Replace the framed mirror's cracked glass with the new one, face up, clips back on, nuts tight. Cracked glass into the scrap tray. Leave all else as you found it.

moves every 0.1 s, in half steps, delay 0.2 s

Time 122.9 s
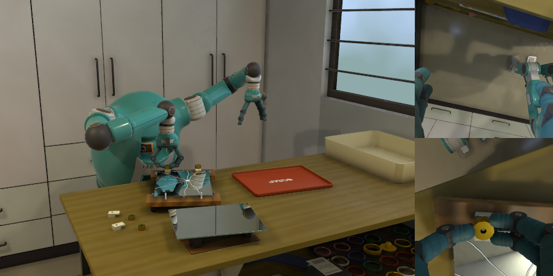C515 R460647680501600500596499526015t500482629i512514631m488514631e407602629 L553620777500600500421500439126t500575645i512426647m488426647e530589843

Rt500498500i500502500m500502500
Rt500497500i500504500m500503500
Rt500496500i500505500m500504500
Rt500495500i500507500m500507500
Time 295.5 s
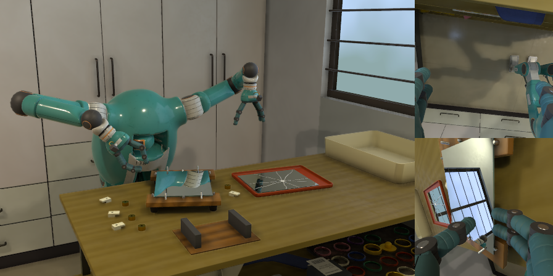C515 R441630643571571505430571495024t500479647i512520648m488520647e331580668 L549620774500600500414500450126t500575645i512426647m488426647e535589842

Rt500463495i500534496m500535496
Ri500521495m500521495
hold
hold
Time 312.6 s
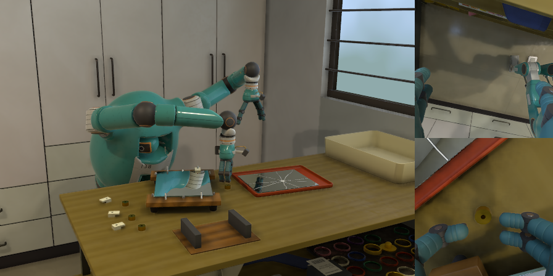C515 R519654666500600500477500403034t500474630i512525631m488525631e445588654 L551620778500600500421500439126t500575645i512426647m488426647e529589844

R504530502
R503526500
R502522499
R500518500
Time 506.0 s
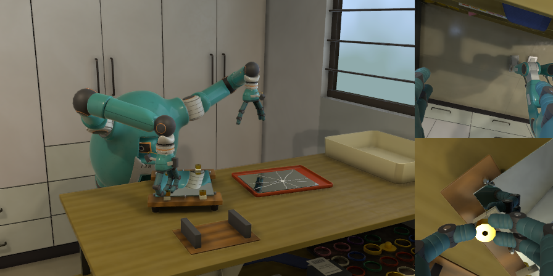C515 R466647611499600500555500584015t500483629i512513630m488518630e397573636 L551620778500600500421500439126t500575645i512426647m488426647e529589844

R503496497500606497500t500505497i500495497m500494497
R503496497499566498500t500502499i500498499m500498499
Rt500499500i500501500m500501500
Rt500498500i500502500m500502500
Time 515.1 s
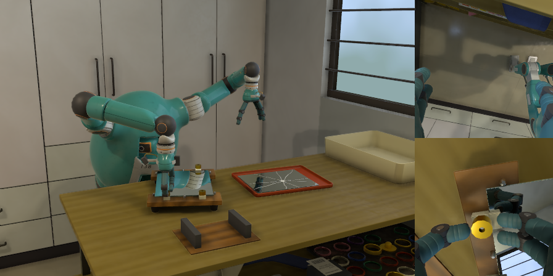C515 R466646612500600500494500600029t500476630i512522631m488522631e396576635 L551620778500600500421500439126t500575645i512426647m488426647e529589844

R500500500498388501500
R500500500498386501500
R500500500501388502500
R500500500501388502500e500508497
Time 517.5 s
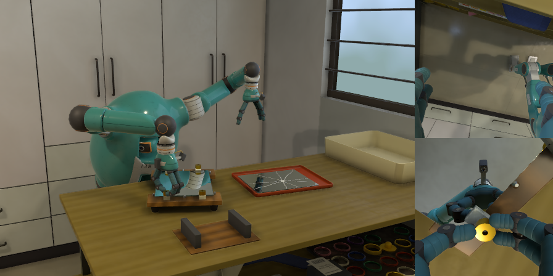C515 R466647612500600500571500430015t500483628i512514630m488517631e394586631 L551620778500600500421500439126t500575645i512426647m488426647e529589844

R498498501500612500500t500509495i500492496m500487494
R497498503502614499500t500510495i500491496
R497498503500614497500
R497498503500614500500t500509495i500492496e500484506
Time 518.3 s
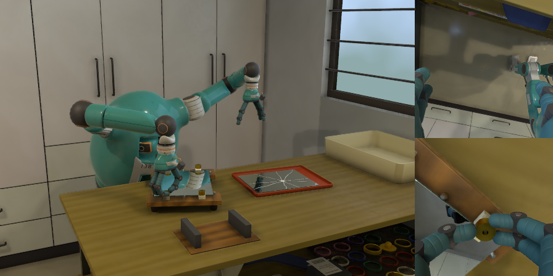C515 R466647611500600499427499432015t500483629i512514630m488517631e395583632 L551620778500600500421500439126t500575645i512426647m488426647e529589844

R498500507502614499500i500494497
R501500507502612499500t500507497
R502498506500614497500
R504498507499612498500i500495497e504482507
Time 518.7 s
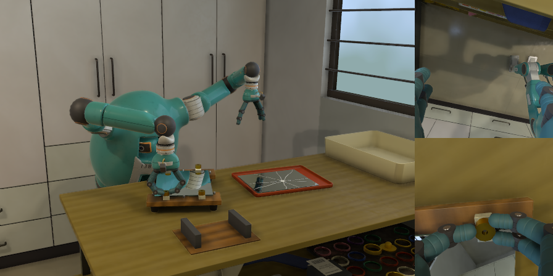C515 R466647611500600500400500508015t500483629i512513630m488517631e395581633 L551620778500600500421500439126t500575645i512426647m488426647e529589844

R504498507499612498500e504482507
R505498506500614497500t500506497m500490496e505484506
R505498506500614497500e505486506
R507498505500614497500e508486506
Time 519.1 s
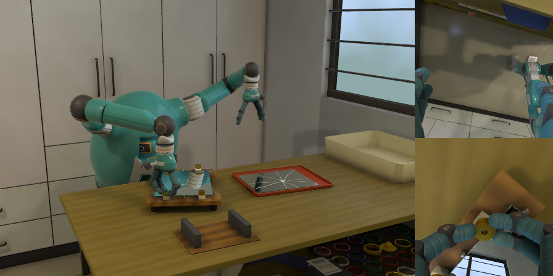C515 R465647611499600500438500579015t500483629i512513630m488516631e395578634 L551620778500600500421500439126t500575645i512426647m488426647e529589844

R507498505499612498500i500496498m500491496e508486506
R507498502499612498500e508486506
R507498502500612497500
R506498500500614497500
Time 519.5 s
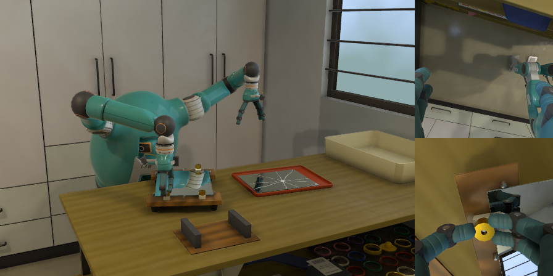C515 R466647612499600500517500599015t500482629i512513630m488516631e396575635 L551620778500600500421500439126t500575645i512426647m488426647e529589844

R504498499499614498500e508482509
R504498499499612498500i500497498m500492496
R503498497499604498500t500505498i500498499m500494497
R503498497499566498500t500502499i500499499m500498499
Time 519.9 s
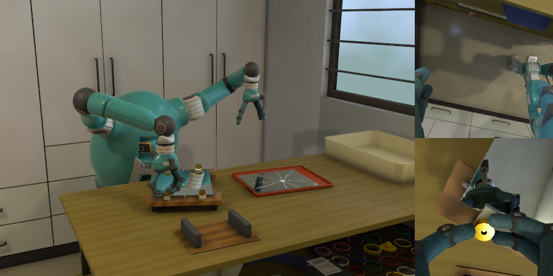C515 R466647612500600500584500554015t500482629i512513630m488516631e397573636 L551620778500600500421500439126t500575645i512426647m488426647e529589844

R503498497500526500500t500499500i500501500m500501500
R502498496500506500500t500498500i500502500m500502500
Rt500497500i500504500m500504500
Rt500496500i500505500m500505500
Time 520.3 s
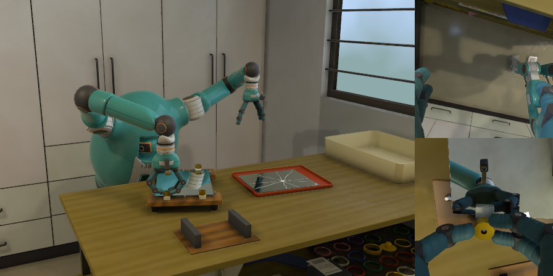C515 R466647612500600500599500517017t500481630i512513630m488517631e398571637 L551620778500600500421500439126t500575645i512426647m488426647e529589844

R500500500t500494500i500509500m500505500
Rt500497500i500506500m500503499
Rt500499500
Rt500501500
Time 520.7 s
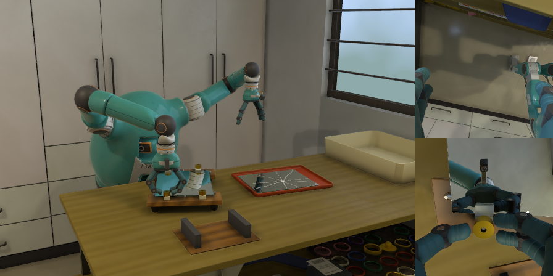C515 R466647612500600500599500517028t500476630i512520630m488522631e398571637 L551620778500600500421500439126t500575645i512426647m488426647e529589844

hold
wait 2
R500500500500454500500
R500500500500408500500
R500502500501388502500e495512494
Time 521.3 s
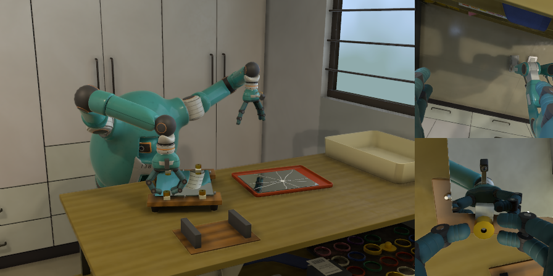C515 R466647612500600500598500520029t500476630i512522630m488522631e398571637 L551620778500600500421500439126t500575645i512426647m488426647e529589844

R500502500500388503500
R501500502498390501500
R498500501500390500500
R500500500501388502500
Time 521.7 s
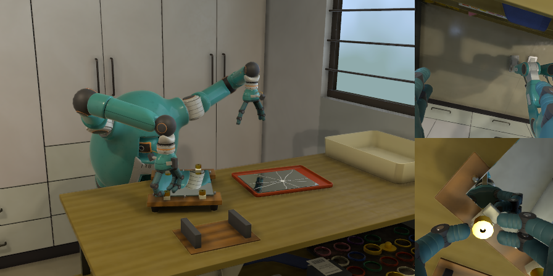C515 R466647612500600500552500585029t500476630i512522630m488522631e397573636 L551620778500600500421500439126t500575645i512426647m488426647e529589844

R500502500500388503500e497510497
R501500502500388503500
R500500500498388501500
R500500500500388500500
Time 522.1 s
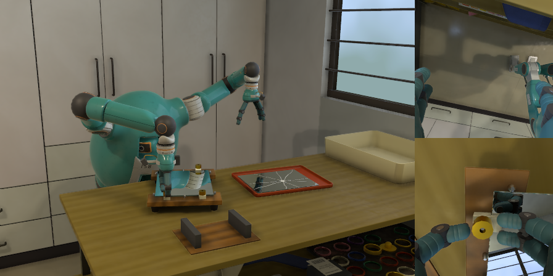C515 R466647612500600500473500596029t500476630i512522630m488522631e396577635 L551620778500600500421500439126t500575645i512426647m488426647e529589844

R500500500501388502500e497508497
R500500500500390503500
R501500502501388502500
R498502501501386502500
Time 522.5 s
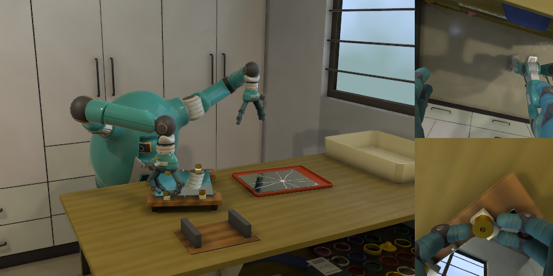C515 R466647612500600500411500545029t500476630i512522630m488522631e395579634 L551620778500600500421500439126t500575645i512426647m488426647e529589844

R500500500500388500500
R500500500500388500500e496506498
R500500500500386500500
R501500502498388501500
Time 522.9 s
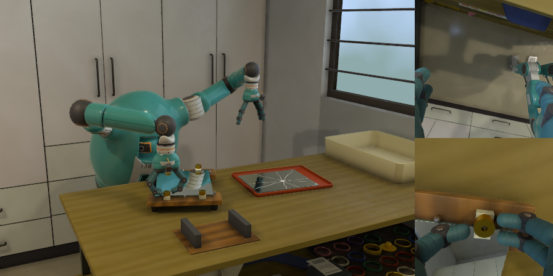C515 R466647612500600500406500465029t500476630i512522630m488522631e395582632 L551620778500600500421500439126t500575645i512426647m488426647e529589844

R501500502500388503500
R500502500501388502500e502504499
R500500500501388502500
R498500501500388500500
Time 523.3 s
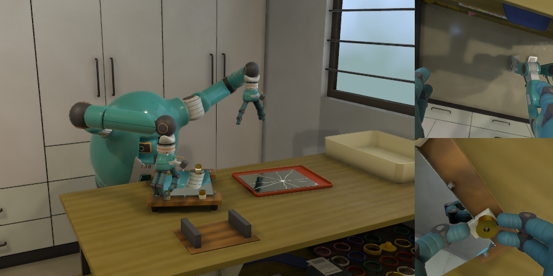C515 R466647612499600500463500407029t500476630i512522630m488522631e394584632 L551620778500600500421500439126t500575645i512426647m488426647e529589844

R498500501500388500500t500505500i500496500m500496500
R500500500501388502500i500495500m500495500
R500500500500396503500t500505500m500495500
R500502500498434501500t500503500i500495500m500495500
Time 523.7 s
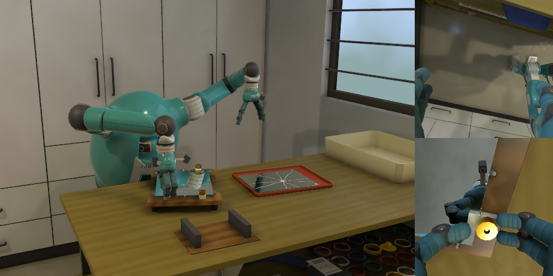C515 R466647612500600500544500410025t500478630i512521630m488521631e394586631 L551620778500600500421500439126t500575645i512426647m488426647e529589844

Rt500502500i500495500m500501500
Rt500503500i500495500
Rt500498500i500495501
Rt500502498i500498499m500495498
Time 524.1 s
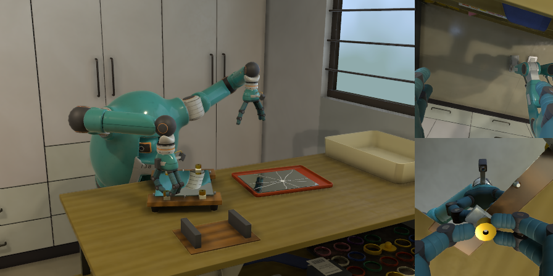C515 R466647612500600500575500434018t500482630i512515630m488518631e394587631 L551620778500600500421500439126t500575645i512426647m488426647e529589844

Rt500509494i500493495m500490496
R500500500500524500500t500508496i500494496m500491497e504492502
R500500500502566499500t500507496m500492497
R498498501500596497500t500508495i500493496m500490496
R497500500500606500500t500510494i500492496m500489495e498488504
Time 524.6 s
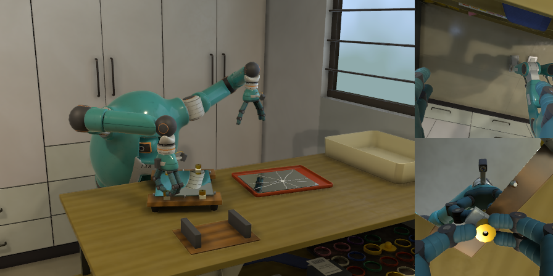C515 R466647612500600500566500425015t500483629i512513630m488518630e394587631 L551620778500600500421500439126t500575645i512426647m488426647e529589844

R496500501500608500500t500511493i500491494m500487493
R496500501500610500500t500513492i500489494m500485493
R496500501502608499500t500514491i500488493m500484492
R497500503500608497500e500488503
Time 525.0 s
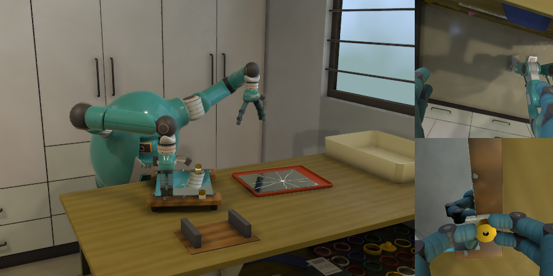C515 R467647612500600500495500400015t500484628i512513630m488518630e394585632 L552620778500600500421500439126t500575645i512426647m488426647e529589844

R497500503499608498500t500516490i500486492m500482491
R497500505500608500500
R497500505502608499500
R500500506500608497500e501486504
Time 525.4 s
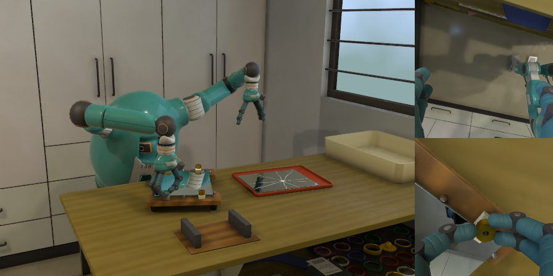C515 R466647611500600499425499434014t500484628i512513630m488518630e395583632 L551620778500600500421500439126t500575645i512426647m488426647e529589843

R501500507500608497500
R501500507500606497500
R502500509502608499500
R504500507502608499500e505484506
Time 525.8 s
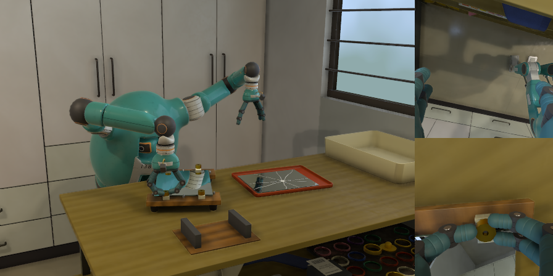C515 R466647611500600500400500507014t500484629i512513630m488518630e395581633 L551620778500600500421500439126t500575645i512426647m488426647e529589843

R505500509499608498500
R507500508499608498500
R509500508500608497500
R508500506500606497500
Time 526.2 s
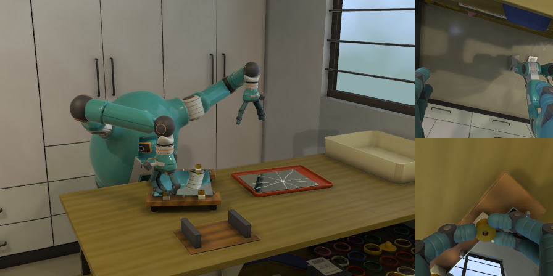C515 R465647611499600500435499576014t500484629i512512630m488518630e395578634 L551620778500600500421500439126t500575645i512426647m488426647e529589843

R507498505499584498500
R505498503499542498500
Ri500487493
hold
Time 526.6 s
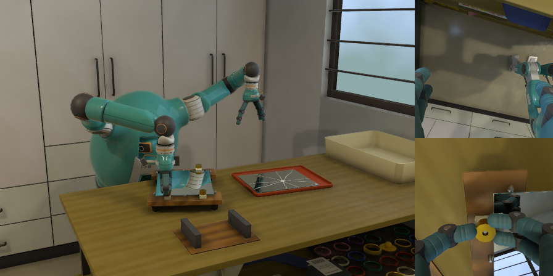C515 R466647612500600500495500600014t500484629i512512630m488517631e396577634 L551620778500600500421500439126t500575645i512426647m488426647e529589844

hold
R503500500500534500500e510488505
R503500500500566500500
R502500499499580498500
R502500499499580498500
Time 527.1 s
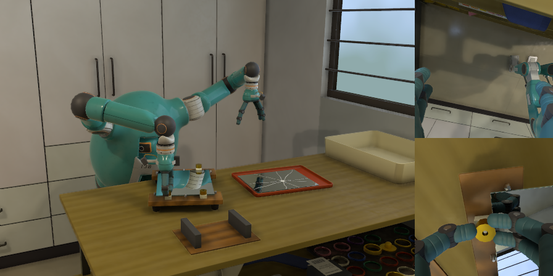C515 R466647612500600501506499600014t500484629i512512631m488517631e396576635 L551620778500600500421500439126t500575645i512426647m488426647e529589844

R500498497500582500500
R500498497500582500500i500489493m500482489
R500498497499582498500t500518489i500491495m500480489
R500498497499576498500e507484508
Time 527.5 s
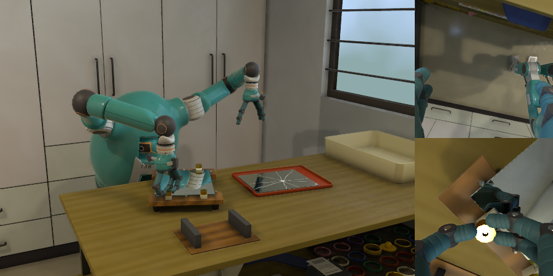C515 R466647613500600501560499580012t500484629i512509630m488518631e397574636 L551620778500600500421500439126t500575645i512426647m488426647e529589844

R500498494500548500500i500495498m500478487
R500500494t500516490i500499501
Rt500514490i500504503m500479488
Rt500513491i500506504m500480489
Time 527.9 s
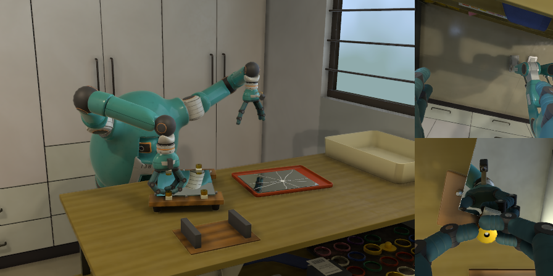C515 R466647613500600500591500542008t500486629i512502626m488520632e398571637 L551620778500600500421500439126t500575645i512426647m488426647e529589844

Rt500509494i500505504m500485493
Rt500503498i500501501m500494498
Rt500499500i500501500m500501500
Rt500497500i500502500m500502500
Rt500496500i500504500m500503500
Rt500495500i500505500m500504499
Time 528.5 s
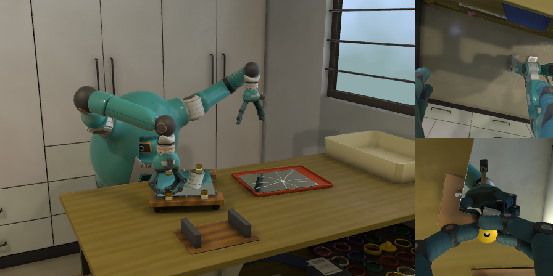C515 R466647613500600500591500541009t500486629i512502626m488520632e398571637 L551620778500600500421500439126t500575645i512426647m488426647e529589843

Rt500492500i500516502m500508498
Rt500494500i500520504m500506498
Ri500521504m500501499
Ri500509503m500496500
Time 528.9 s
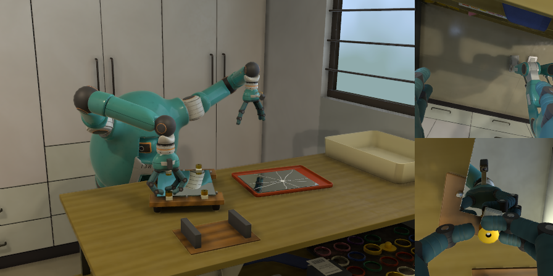C515 R466647612500600500591500541019t500480630i512508626m488525632e398571637 L551620778500600500421500439126t500575645i512426647m488426647e529589843

Ri500501501m500494500
hold
Ri500498500
hold
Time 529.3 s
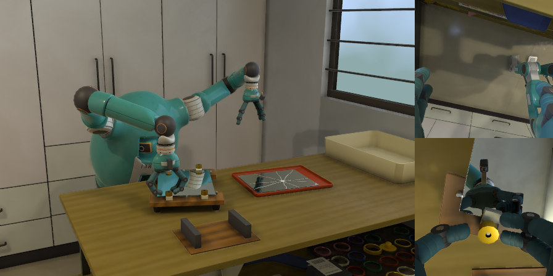C515 R466647612500600500591500541032t500476629i512525630m488525631e398571637 L551620778500600500421500439126t500575645i512426647m488426647e529589843

hold
R506500498
R510498497500494500500
R509498498498456501500
R504500499498414501500
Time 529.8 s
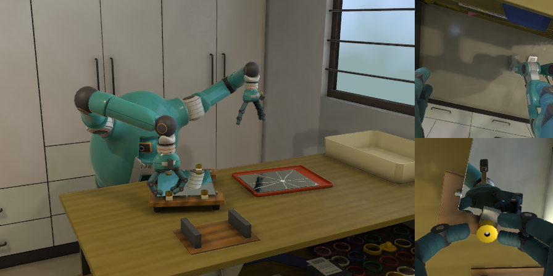C515 R467647612500600500591500541030t500476630i512523630m488523631e398572637 L551620778500600500421500439126t500575645i512426647m488426647e529589844

R500502500500394500500
R500500500500398500500
R500500500498436501500
R500500500500476500500
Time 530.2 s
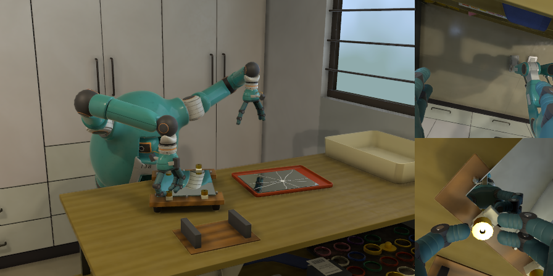C515 R468647612500600500551500586030t500476630i512523630m488523631e398574636 L551620778500600500421500439126t500575645i512426647m488426647e529589844

hold
R500500500500500500500t500503500i500496500m500496500
Rt500504500m500495500
Rt500504500i500495500m500495500
